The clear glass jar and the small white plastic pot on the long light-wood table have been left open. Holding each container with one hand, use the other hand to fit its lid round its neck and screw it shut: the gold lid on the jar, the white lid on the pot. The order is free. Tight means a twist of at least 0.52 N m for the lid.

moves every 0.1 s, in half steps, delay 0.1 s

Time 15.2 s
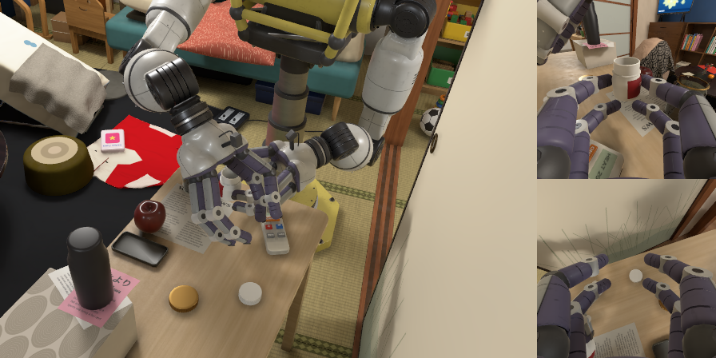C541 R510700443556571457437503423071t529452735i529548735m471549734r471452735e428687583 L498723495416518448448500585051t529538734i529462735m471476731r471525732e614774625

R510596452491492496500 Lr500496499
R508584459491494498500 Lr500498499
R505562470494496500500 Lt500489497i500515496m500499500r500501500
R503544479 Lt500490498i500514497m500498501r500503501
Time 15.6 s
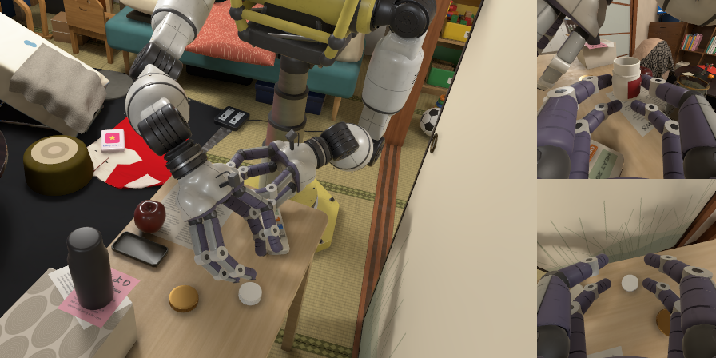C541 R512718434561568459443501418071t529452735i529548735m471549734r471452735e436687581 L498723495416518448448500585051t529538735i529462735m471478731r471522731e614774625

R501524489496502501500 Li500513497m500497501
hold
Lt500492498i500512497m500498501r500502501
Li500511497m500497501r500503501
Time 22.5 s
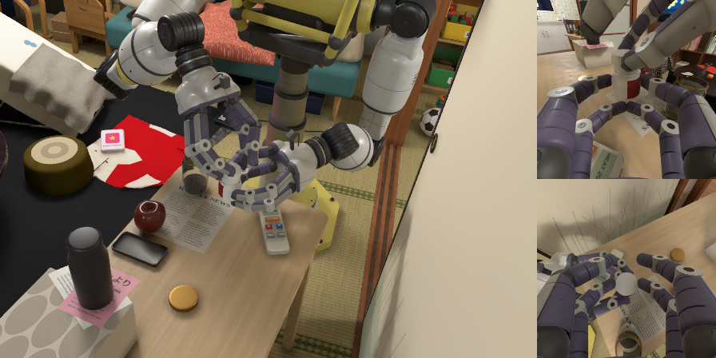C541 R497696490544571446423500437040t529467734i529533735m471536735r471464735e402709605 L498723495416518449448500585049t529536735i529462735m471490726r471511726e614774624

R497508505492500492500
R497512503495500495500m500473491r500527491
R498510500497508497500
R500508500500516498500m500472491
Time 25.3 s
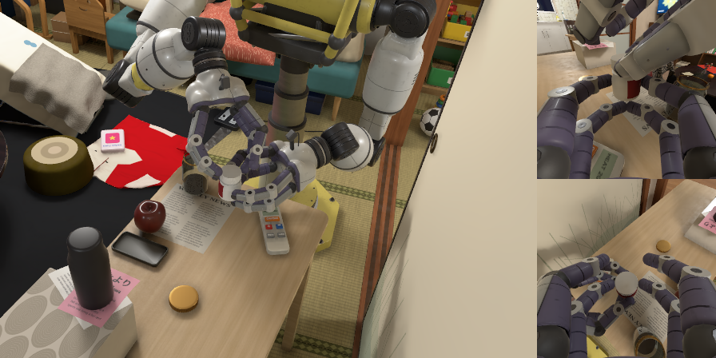C541 R496698490528566430407501464066t529454734i529546735m471539733r471461733e406719610 L498723495416518449448501585049t530536735i529462735m471490726r471511726e614774624

Rm500506501r500495501 Li498542484
Rr500495501 Li498542484
Li498542484
Li499542484
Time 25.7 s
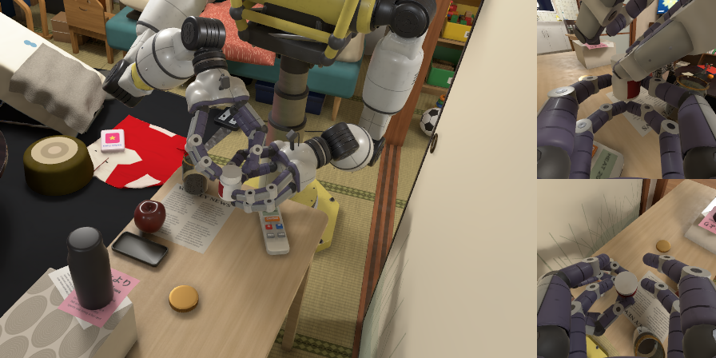C541 R496698490528566430407501463066t529454734i529546735m471545734r471455734e406719610 L498723495416518449448500585049t530536735i529462735m471490726r471511726e614774624

Li499542484
Li499542484
R500494500 Li499542484
R500482500500500502500e506490490 Li499542484
R500472500505492511500e501462471 Li499542484
R502464500510480524500e495426450 Li499542484
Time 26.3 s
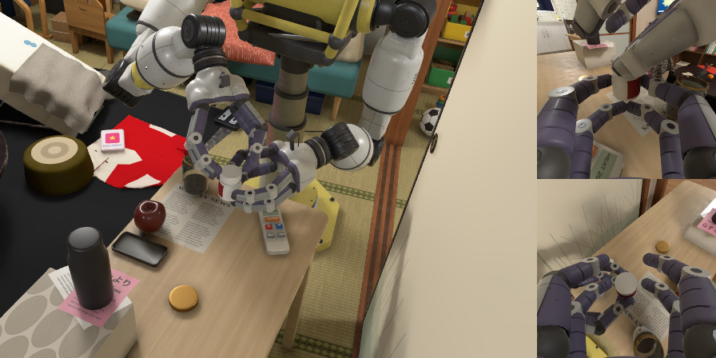C541 R496696490528566430407500463066t529454734i529546735m471546734r471455735e407718609 L498723495416518449448500585049t530536735i529462735m471490726r471511726e614774624

R500468498518468537500e493394434 Li499542484
R501474498522458546500e499374426 Li499542484
R500486500527452549500e509374432
R500494498528448546500e519380439
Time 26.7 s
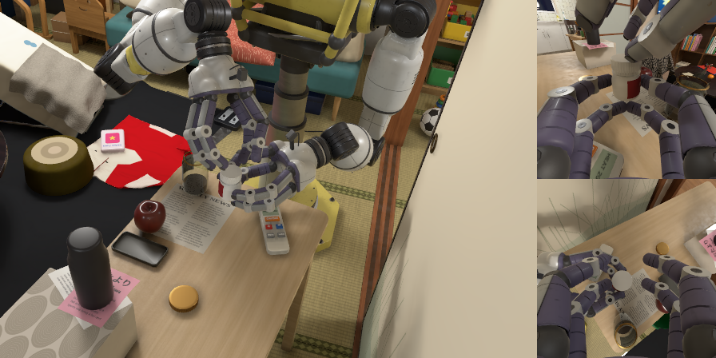C541 R496691491523581445422482441066t529454734i529546735m471546734r471454735e406700597 L498723495416518448448500585049t530536735i529462735m471490726r471511726e614774625

R502500500529444542500
R501508498530444538500
R501510498531442533500e538394455
R501510498532440529500e529370461
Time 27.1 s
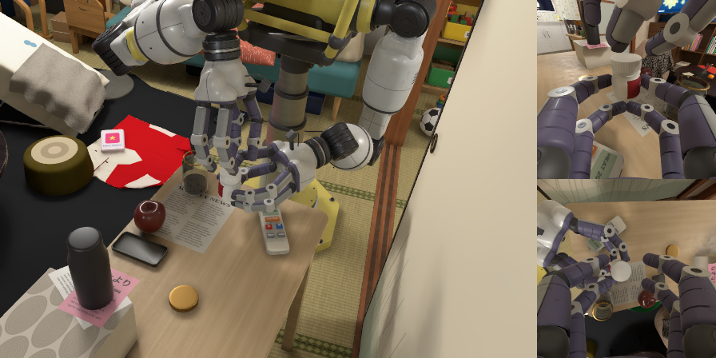C541 R496693491514595472459480411066t529454734i529546735m471546734r471454735e410677586 L498723495416518448448500585049t530536735i529462735m471490726r471511726e614774625

R500514500529438525500e520356472
R498514499523434519500e518358481
R498520500516434512500e509386494
R496524501507442504500e493424504 Le502500500
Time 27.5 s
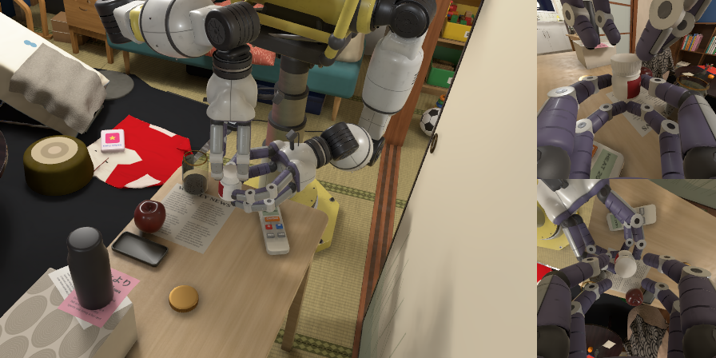C541 R495696493503600497507497400066t529454734i529546735m471546734r471454735e417649580 L498723495416517448448500585049t530536735i529462735m471490726r471511726e614774625

R497528503500460500500e482462509
R499532502
R500532500497496497500
R500526500
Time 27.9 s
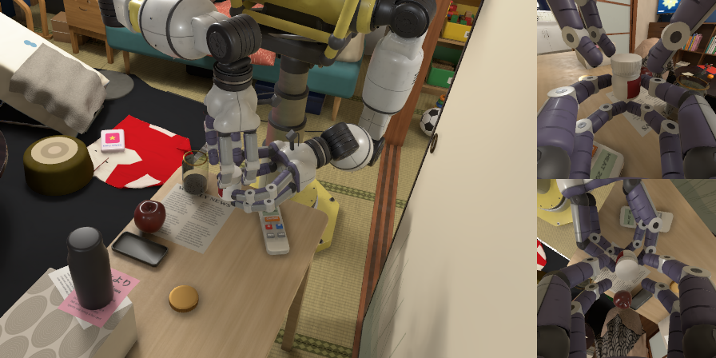C541 R495702493502600499530499405066t529454734i529546735m471546734r471454735e416639580 L498723495416518449448500585049t530536735i529462735m471490726r471511726e614774624

R500514500
R502506501500500500500
hold
hold
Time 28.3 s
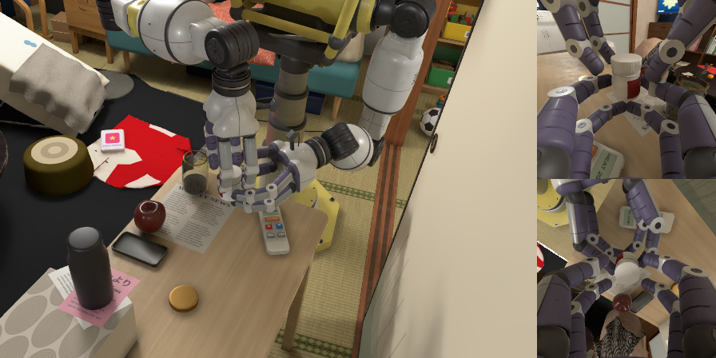C541 R495704493503600499530498405066t529454734i529546735m471546734r471454735e415641580 L498723495416518449448500585049t530536735i529462735m471490726r471511726e614774624

Rt500501500i500498500m500499500r500501500
R501500498t500505500i500495500m500496500r500505500
Ri500495500
R501500498t500505500i500495500m500496500r500505500
R502500500500504500500t500505500i500495500m500496500r500505500
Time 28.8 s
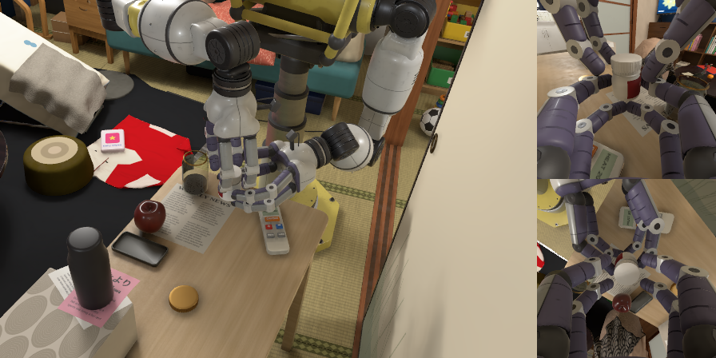C541 R495704493503600499530498405057t529459734i529541735m471542734r471459734e415641580 L498723495416518449448500585049t530536735i529462735m471490726r471511726e614774624

R502500500500522500500t500505500i500495500m500496500r500505500
R500500500500546500500t500505500i500495500m500496500r500505500
R498500500502572500500t500505500i500495500m500496500r500505500
R500500500504590499500t500504500i500495500m500496500r500505500
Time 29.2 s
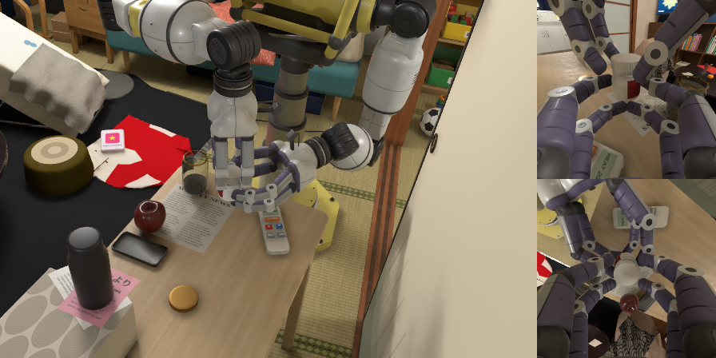C541 R495704493503600499509498400045t529465734i529535735m471538734r471465734e415641580 L498723495416518449448500585049t530536735i529462735m471490726r471511726e614774624

R500500500503598497500t500504500i500495500m500496500r500505500
R500500500502598500500t500504500i500495500m500496500r500505500
R498500500502600500500t500504500i500495500m500496500r500505500
R502500500503598497500t500504500i500495500m500496500r500505500
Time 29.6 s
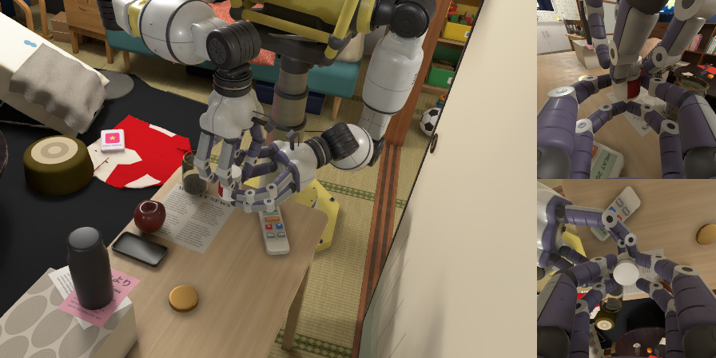C541 R495704493502600499442500418033t529471734i529529735m471533734r471471734e415641580 L498723495416518449448500585049t530536735i529462735m471490726r471511726e614774624

R500502500503600497500t500504500i500495500m500496500r500505500
R498502500504596499500t500504500i500495500m500496500r500505500e502512500
R500500500504596499500t500504500i500495500m500496500r500505500
R500500500502598500500t500504500i500499500m500496501r500505500
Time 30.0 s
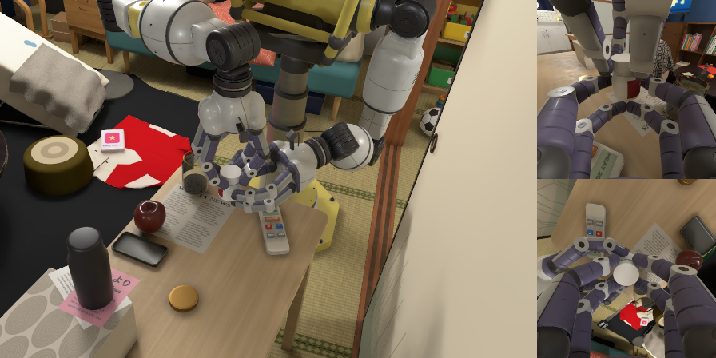C541 R495705493503600499403503477023t529475734i529524735m471528734r471476734e415641580 L498723495416518449448500585049t530536735i529462735m471490726r471511726e614774625

R500502500502598500500t500499500m500496501r500499500
R500502500502598500500m500496500
R500500500503600497500m500494500
R500500500503600497500t500503499i500495498m500495498r500505498
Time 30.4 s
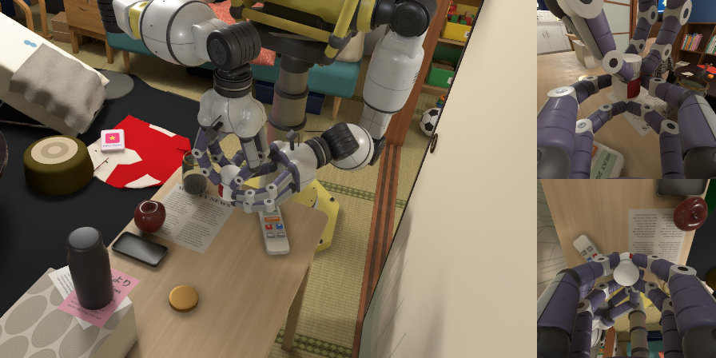C541 R495705493503600499411503546023t529475735i529523735m471524735r471476735e416642580 L498723495416518449448500585049t530536735i529462735m471490726r471511726e614773625

R500500500504598499500t500513496i500481493m500482493r500520493
R502500500504598499500t500522491i500469486m500470486r500533486
R502500500504600499500t500525489i500465483m500465483r500537483
R500500500502600500500i500465483
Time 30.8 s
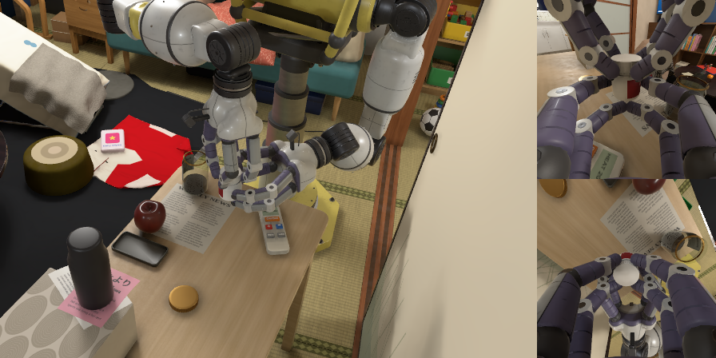C541 R495705493503600499463502593016t530479733i529520733m471520734r471480734e416642580 L498723495416518449448500585049t530536735i529462735m471490726r471511726e614773625

R500500500502600500500
R500500500503598497500t499522490
R500500500503596497500
R500500500503596497500
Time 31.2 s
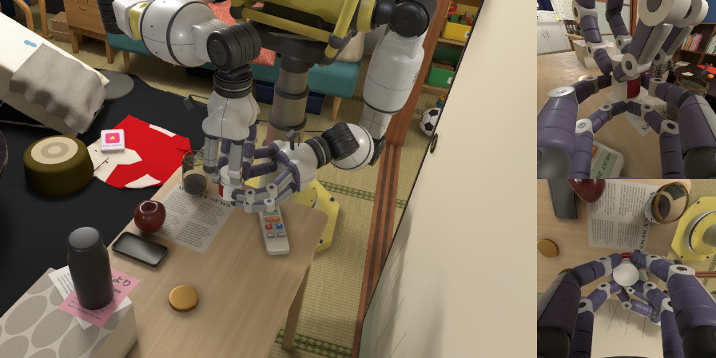C541 R495705493503600499533500594015t530480733i529520733m471520733r471481734e416643580 L498723495416518449448500585049t530536735i529462735m471490726r471511726e614773625

R502498500504592499500
R500498500502578500500
R500500500501562498500e496508501
R500498500500546498500
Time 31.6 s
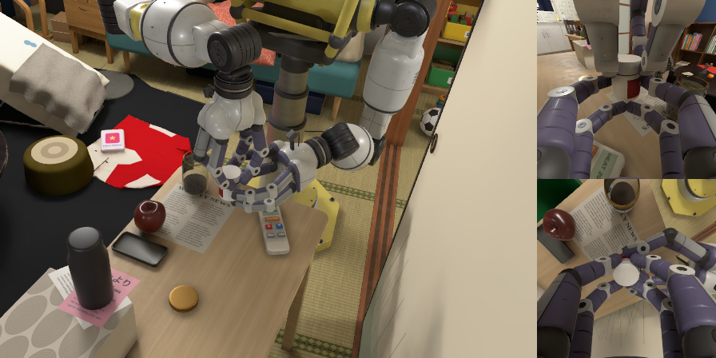C541 R495705493502600499581499558015t530480733i529520733m471520733r471481734e416643580 L498723495416518449448501585049t530536735i529462735m471490726r471511726e614773625

R500500500501532498500
R502496500500516498500
R500498500500506498500
Rt499517493i500472488m500473488r500527488
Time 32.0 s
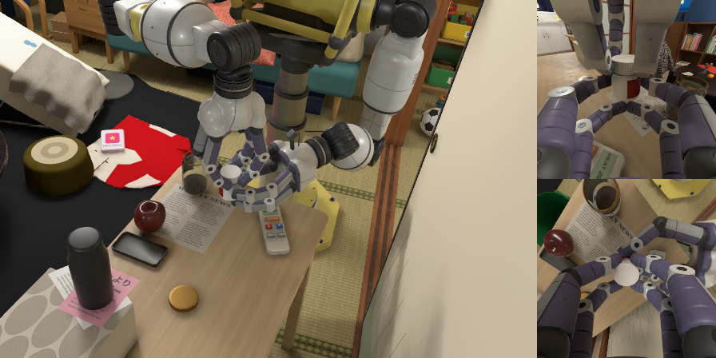C541 R495705493503600499592498540015t530480733i529520733m471520733r471481734e416644580 L498722495416517449448501585049t530536735i529462735m471490726r471511726e614774624

Rt499515494i501474489m501475489r501525489
Rt499518492i501471487m501472487r501529486
Rt499521491i501467485m501468485r501532485
R500498500498506499500t499520491i501468485m501469485r501531485
R500498500500518498500t499515494i501474489m501475489r501525489
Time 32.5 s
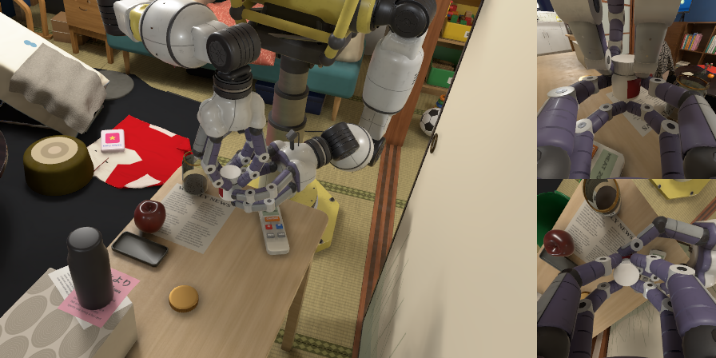C541 R495705493503600500592498540015t530480733i529520733m471520734r471481734e416644580 L498723495416518449448501585049t530536735i529462735m471490726r471511726e614774624

R500498500500526498500t499514494i501476490m501476489r501524489
R500500500500530498500t499515494i501474489m501475489r501525489
R500500500500524500500t499518493i501471487m501471487r501529487
R500498500t499521491i501467485m501468485r501532485
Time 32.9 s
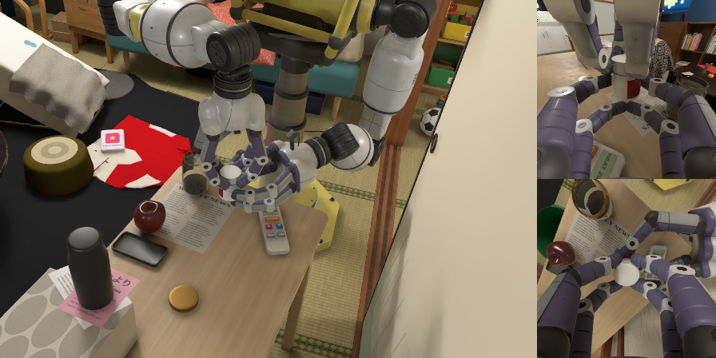C541 R495705493503600499597498523015t530480733i529520733m471520734r471481734e416644580 L498723495416518449448501585049t530536735i529462735m471490726r471511726e614774624

Rt499520491i501468485m501469485r501531485
Rt499515494i501474489m501475489r501525489
Rt499518493i501471487m501472487r501529487
Rt499520491i501467485m501468484r501532484
Rt499516494i501474489m501475489r501526489
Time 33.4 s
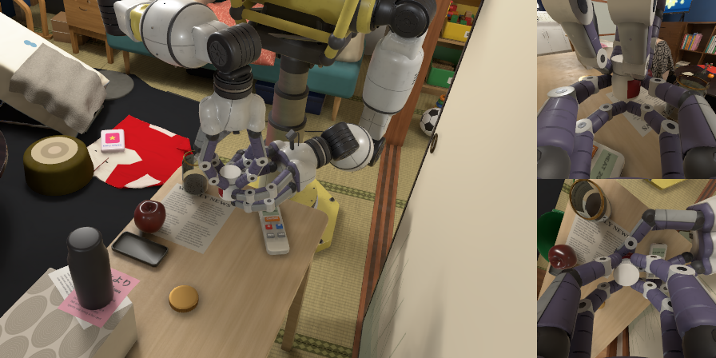C541 R495705493502600500598498520015t530479733i529520733m471520734r471481734e417644580 L498723495416518449448501585049t530536735i529462735m471490726r471511726e614774624

Rt498514494i501476490m501477490r501523490
Ri501476490m501477490r501523490
Ri501476490m501477490r501524490
Ri501476490m501476490r501524490
R502498500i501476489m501476489r501524489
R502498500498502499500i501476489m501476489r501524489
R500498500500512498500i501476489m501476489r501524489
R500498500500522498500i501476490m501476489r501524489
R500498500500528498500i501476490m501476489r501524489
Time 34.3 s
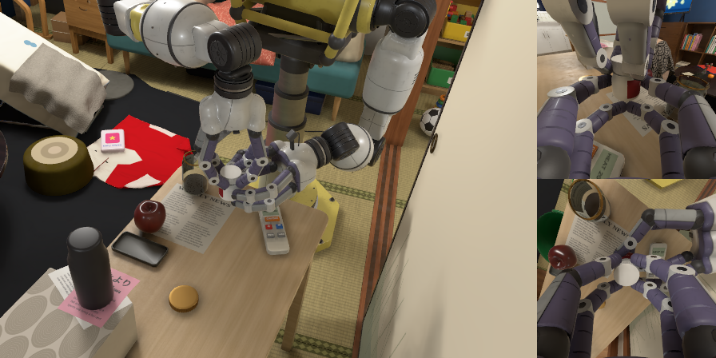C541 R495705493502600499598498517016t530479733i529520733m471520734r471481734e416644580 L498723495416517449448501585049t530536735i529462735m471490726r471511726e614774624

R500498500500528498500t499517493i501472488m501473487r501527487
R500498500500518498500t499520491i501469485m501469485r501531485
Rt499522490i501465483m501466483r501534483
Rt499519492i501468486m501469485r501531486
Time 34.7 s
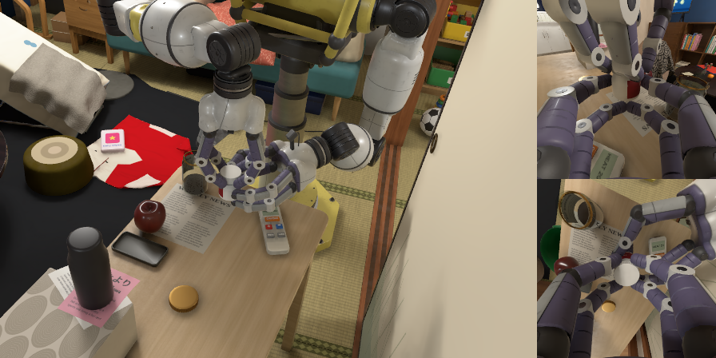C541 R495705493503600499600497500015t530480733i529520733m471520734r471481733e416644580 L498723495416517449448501585049t530536735i529462735m471490726r471511726e614774624

Rt499515494i501474489m501474488r501525489
R500498500500502500500t499519492i501469486m501469485r501530486
R500498500500512500500t499521491i501465483m501466483r501533484
R500498500500522498500i501465483m501466483r501533484
R500498500500528498500t499516493i501472487m501472487r501527488
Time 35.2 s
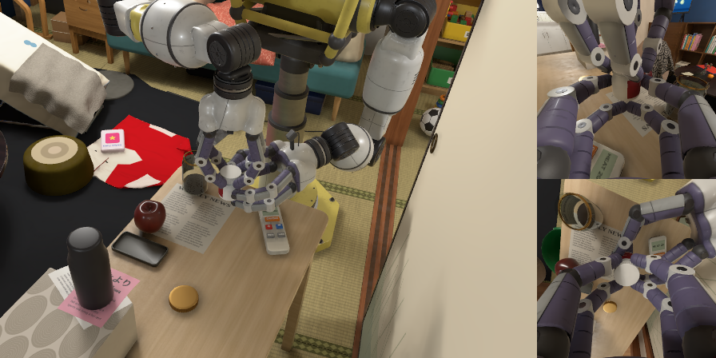C541 R495705493502600500600498497015t530480733i529520733m471520734r471481733e417644580 L498723495416517449448501585049t530536735i529462735m471490726r471511726e614774624

R500498500500528498500i501472487m501473487r501526488
R502498500500518498500t499519492i501468485m501469485r501530486
Rt499521491i501465483m501466483r501533484
Rt499519492i502468485m502469485r502530486
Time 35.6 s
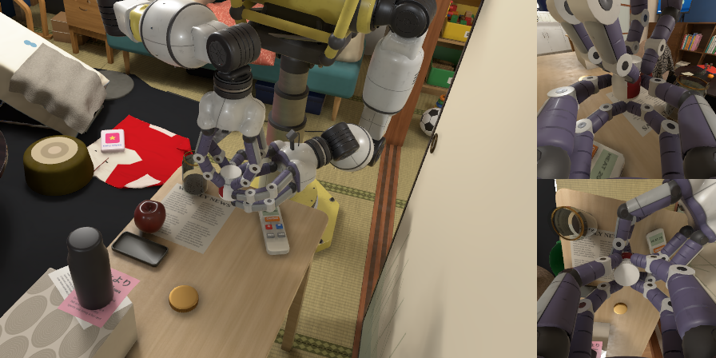C541 R495705493503600500598497479015t530480733i529520733m471520734r471481733e416644580 L498723495416517449448501585049t530536735i529462735m471490726r471511726e614774624

R500498500498500500500t498515494i502474488m502474488r502525489
Rt498517493i502470486m502471486r502528487
Rt499520491i502467484m502467484r502532485
R500496500500502498500t499515494i502473488m502474488r502525489
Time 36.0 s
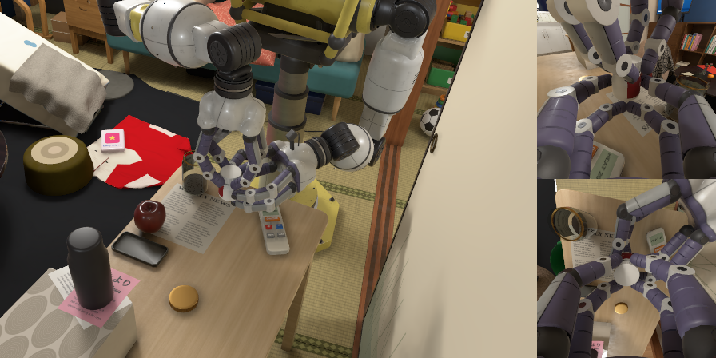C541 R495705493502600499598498479015t530480733i529520733m471520734r471481733e416644580 L498723495416517449448501585049t530536735i529462735m471490726r471511726e614774624

R500496500500512498500t499514495i502475490m502476489r502523490
R500498500500522498500t499516493i502472487m502473487r502526488
R500498500500528498500t499515494i502473488m502474488r502525489
R500498500500528498500t499518492i502470486m502471486r502528487e500506498
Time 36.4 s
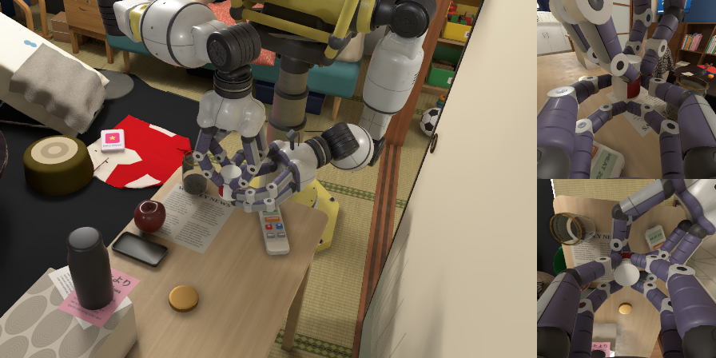C541 R495705493503600499595497469015t530480733i529520734m471520734r471481733e416644580 L498723495416517449448501585049t530536735i529462735m471490726r471511726e614774624

R500498500500518500500t498520491i502466484m502467484r502532485
Rt498521491i502465483m502466483r502533484
Rt499519492i502468485m502469485r502530486
Rt499515494i502474488m502474488r502524489
